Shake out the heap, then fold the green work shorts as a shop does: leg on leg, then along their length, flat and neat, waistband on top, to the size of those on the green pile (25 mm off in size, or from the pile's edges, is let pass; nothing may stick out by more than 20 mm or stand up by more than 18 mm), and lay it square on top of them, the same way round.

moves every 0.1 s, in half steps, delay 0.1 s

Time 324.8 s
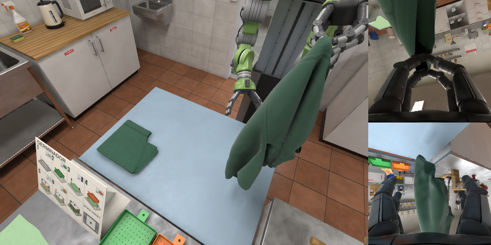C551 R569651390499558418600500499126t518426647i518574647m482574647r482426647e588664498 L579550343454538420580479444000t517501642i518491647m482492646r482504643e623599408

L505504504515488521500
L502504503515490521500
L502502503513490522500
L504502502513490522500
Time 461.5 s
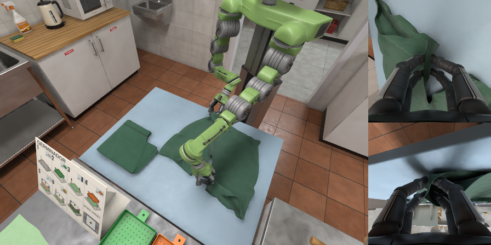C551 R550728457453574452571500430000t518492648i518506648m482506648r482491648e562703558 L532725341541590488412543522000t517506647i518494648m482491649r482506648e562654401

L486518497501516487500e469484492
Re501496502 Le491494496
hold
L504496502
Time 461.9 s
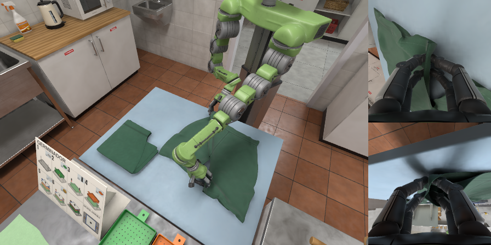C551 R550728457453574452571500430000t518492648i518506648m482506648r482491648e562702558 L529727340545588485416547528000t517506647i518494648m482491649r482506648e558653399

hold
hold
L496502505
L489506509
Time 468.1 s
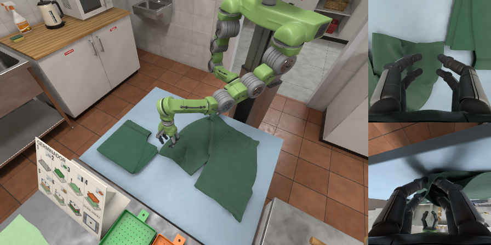C551 R550728457453574452571500430000t518492648i518506648m482506648r482491648e562702559 L481709389496600493414500551030t519523647i518477646m482477647r482523647e552665423

hold
L504496500
hold
L503498501
hold
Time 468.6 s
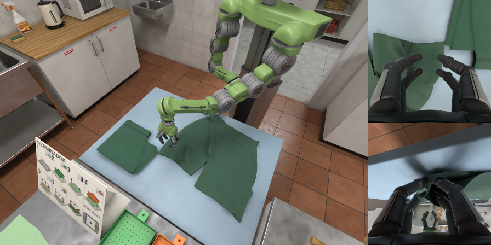C551 R550728457453574452571500430000t518492648i518506648m482506648r482491648e562702559 L481708388496600492414500551030t519523647i518477646m482477647r482523647e552665423

hold
L494516513502500499500
L487536525505500497500
L485544529507500496500
L485544529508500497500
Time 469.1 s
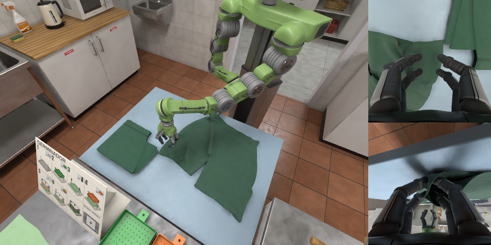C551 R550728457453574452571500430000t518492648i518506648m482506648r482491648e562702559 L479714392498600495414501551030t519523647i518477646m482477647r482523647e550665424

L485542529506500498500
L487540527506500498500
L491536520
L498532508
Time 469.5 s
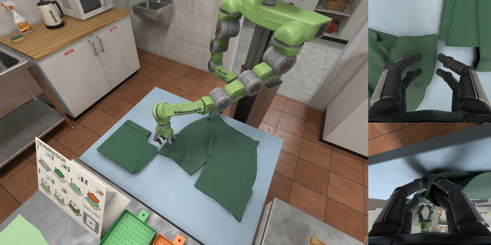C551 R550728457453574452571500430000t518492648i518506648m482506648r482491648e562702559 L476723397500600500414500551030t519523647i518477646m482477647r482523647e548663425

L501528502
L501528502
L501528502
L502526503500500500500
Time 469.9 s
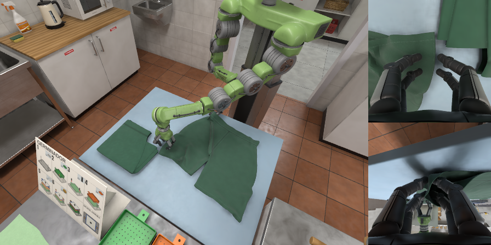C551 R550728457453574452571500430000t518492648i518506648m482506648r482491648e562702559 L475730398500600500414500551030t519523647i518477646m482477647r482523647e547664425

L504514502
hold
hold
hold
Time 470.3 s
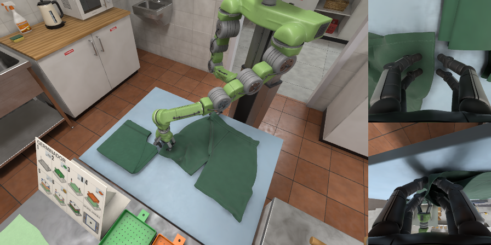C551 R550728457453574452571500430000t518492648i518506648m482506648r482491648e562702559 L475732398500600500414500551030t519523647i518477646m482477646r482523647e547664425

Lt500495500i500504500m500505500r500495500
hold
Lt500495500i500504500r500494500
L501502502t500495500i500504500m500505500r500494500
Lt500495500i500504500r500494500
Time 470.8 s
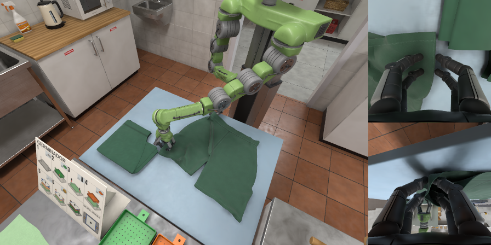C551 R550728457453574452571500430000t518492648i518506648m482506648r482491648e562702559 L475732398500600500414500551020t519517647i518481646m482482646r482517647e547664425

Lt500495500m500504501r500494500
Lt500495500i500504501m500504501r500494500
Lt500494500i500504501m500505500r500494500
Lt500494499i500505500m500506499r500493499
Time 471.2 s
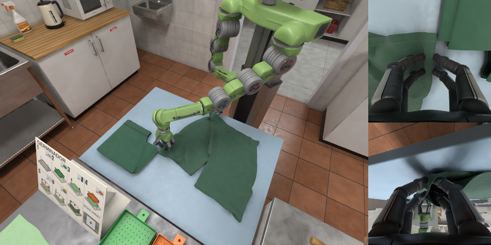C551 R550728457453574452571500430000t518492648i518506648m482506648r482491648e562702559 L475732398500600500414500551013t519512647i518483647m482484647r482513648e547663425

Lt500494499i500507499m500507499r500492499
Lt500493499i500504499m500502499r500491498
Lt500497499m500504499r500494498
Lt500493497i500510496m500511496r500488495
Lt500489495i500516494m500516494r500483492
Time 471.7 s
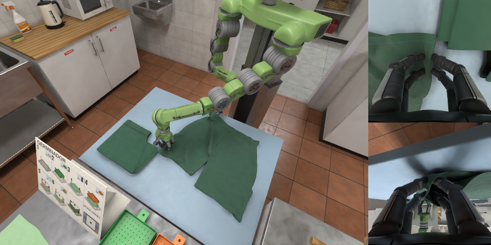C551 R550728457453574452571500430000t518492648i518506648m482506648r482491648e562702559 L475732398500600500414500551009t519509648i518484647m482484647r482510648e547663425

Lm500516494
hold
hold
hold
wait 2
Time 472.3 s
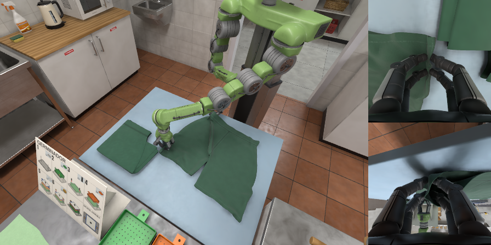C551 R550728457453574452571500430000t518492648i518506648m482506648r482491648e562702559 L475732398500600500414500551001t519505646i518488646m482490645r482506647e547664425

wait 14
R505486497503486508500t501533479i500456467m500457467r500543469 L511478495t500487493i500521490m500519491r500479488
R510474494507474515500i500457467 L519456488t500478486i500532481m500530482r500467478
R513470491507468519500t501532480i500457468m500458468r500542470 L521444484t500475484i500537477m500535478r500463473
R515470490508468521500 L521444484
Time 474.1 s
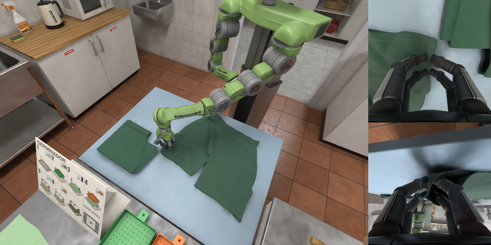C551 R551724456454572448581509442000t518492648i518506648m482506648r482491648e561702559 L477725396500600500414500551000t519505646i518489645m482491645r482506646e550666425

R515468490508468521500 L523444483
R514468489506468520500 L523444483
R514470489506468520500 L524444482
R516472488506468520500i500458469m500458469r500542471 L526446481
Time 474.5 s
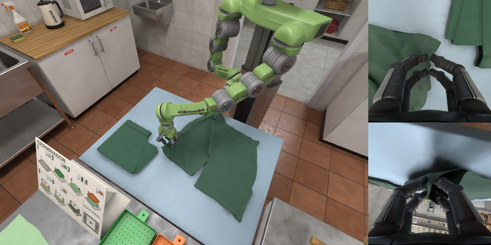C551 R554717453457568441590525463000t518492648i518506648m482506648r482491648e561701559 L482714392499600500414500551000t519505646i518489645m482492645r482506646e552666423

R517472486506470520500 L527446478
R519472488505470523500 L528446477
R519472485505470523500r500541471 L528450477
R519474485504470521500 L530452476
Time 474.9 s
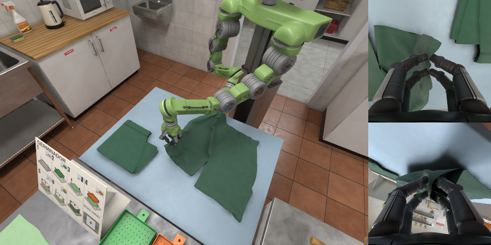C551 R558711450460564434590541485000t518492648i518506648m482506648r482491648e560701558 L487703388499600500414500551000t519505646i518489645m482492645r482506646e554663420

R519474485502470522500 L530452476
R519474485503470524500 L532452475
R521476484503470524500e501502497 L533456474e516460488
R523478483503472524500e501504497 L533458474e519456488
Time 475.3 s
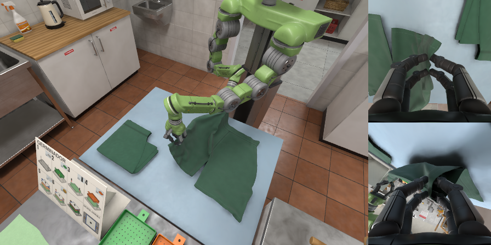C551 R562706446465560428583556506000t519492648i518506648m482506648r482491648e560701557 L494694382500600500414500551000t519505646i518489645m482492645r482506646e557657418

R523480483502472522500e501502494 L533460474e519458488
R521482484502474522500 L532464475
R512488490501484513500 L521478484
R505494497500494504500
